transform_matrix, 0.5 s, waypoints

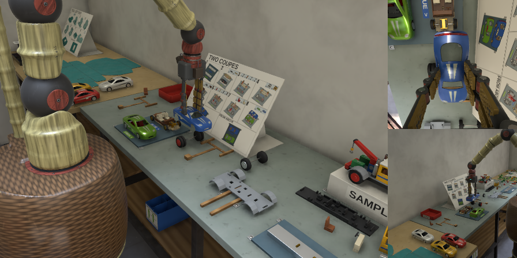R 535 73 130, -2 0 -100, 100 1 -2, 45. Base. Camera -147 -896 647, 52 72 -46, 81 -58 1
matrix: -0.010 1.000 -0.019 0.535 1.000 0.010 0.005 0.073 0.005 -0.019 -1.000 0.130; gripper: 0.045
base: 0.000 0.000 0.000

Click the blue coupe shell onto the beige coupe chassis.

matrix: -0.014 1.000 -0.020 0.519 1.000 0.014 0.015 0.223 0.015 -0.019 -1.000 0.118; gripper: 0.028
